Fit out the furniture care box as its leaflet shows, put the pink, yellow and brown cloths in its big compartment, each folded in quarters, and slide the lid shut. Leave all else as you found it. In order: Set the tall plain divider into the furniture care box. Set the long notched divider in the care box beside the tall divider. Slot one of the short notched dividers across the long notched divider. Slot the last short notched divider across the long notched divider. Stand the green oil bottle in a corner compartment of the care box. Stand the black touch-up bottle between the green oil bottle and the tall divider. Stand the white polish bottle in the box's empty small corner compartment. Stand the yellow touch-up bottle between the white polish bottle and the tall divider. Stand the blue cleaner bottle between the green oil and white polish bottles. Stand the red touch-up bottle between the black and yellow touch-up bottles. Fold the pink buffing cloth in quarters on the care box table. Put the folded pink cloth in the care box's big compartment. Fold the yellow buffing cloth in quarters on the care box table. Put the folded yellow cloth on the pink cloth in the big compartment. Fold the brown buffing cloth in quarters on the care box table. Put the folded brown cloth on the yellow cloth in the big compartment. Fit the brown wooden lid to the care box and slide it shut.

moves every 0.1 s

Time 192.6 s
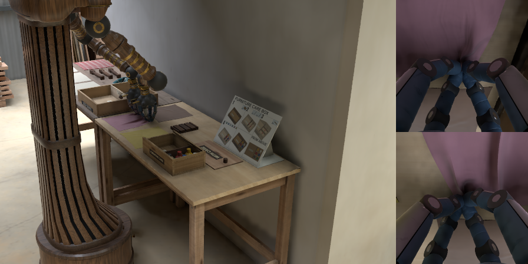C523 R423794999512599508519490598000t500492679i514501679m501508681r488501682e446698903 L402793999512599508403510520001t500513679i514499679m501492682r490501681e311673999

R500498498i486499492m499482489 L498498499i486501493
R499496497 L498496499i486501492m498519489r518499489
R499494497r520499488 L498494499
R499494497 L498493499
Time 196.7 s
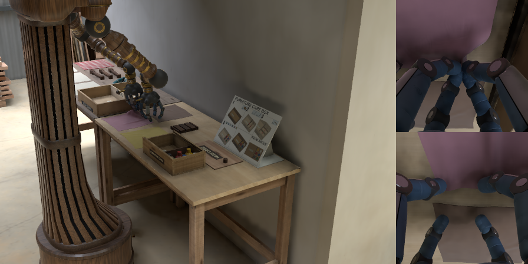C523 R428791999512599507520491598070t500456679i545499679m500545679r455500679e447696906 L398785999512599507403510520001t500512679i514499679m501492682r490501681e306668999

R500503497
R500502498
hold
hold
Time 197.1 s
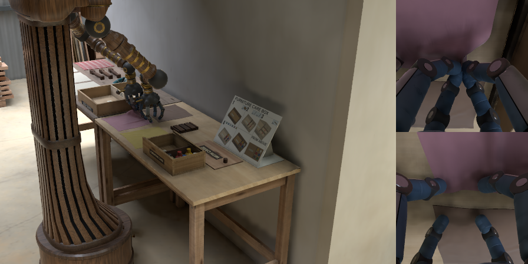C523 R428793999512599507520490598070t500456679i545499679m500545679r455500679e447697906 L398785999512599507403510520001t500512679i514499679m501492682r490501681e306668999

hold
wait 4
R500500499
hold
R499500499
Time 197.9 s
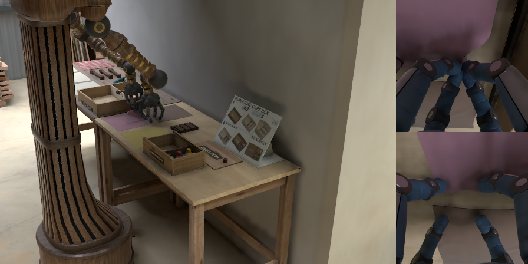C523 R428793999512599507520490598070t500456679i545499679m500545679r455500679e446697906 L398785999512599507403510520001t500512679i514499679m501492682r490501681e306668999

hold
hold
R500500498t500503500i497501500m500496500r503500500
R499501498t500505500i495501500m500494500r505500500
Rt500505500i495500500m500494500r505500500
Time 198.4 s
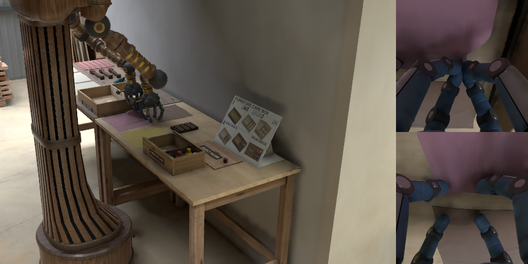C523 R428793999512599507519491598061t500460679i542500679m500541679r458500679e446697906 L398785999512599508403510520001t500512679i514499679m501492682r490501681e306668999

Rt500505500i495500500m500494500r506500500
R499500498t500505500i495500500m500494500r506500500
R498501498t500505500i495500500m500494500r506500500
Rt500505500i495500500m500494499r506500500
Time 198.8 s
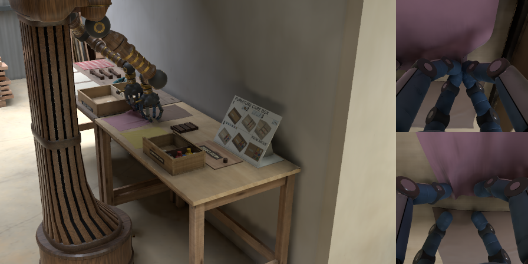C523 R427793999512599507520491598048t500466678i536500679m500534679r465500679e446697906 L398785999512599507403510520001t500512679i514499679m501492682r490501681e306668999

R498500498t500504500i495500500m500494499r506500500
Rt500504500i495500500m500494500r506500500
R499501498t500504500i495499500m500495500r506500500
R499501498t500504501i495499500m500495500r506500500
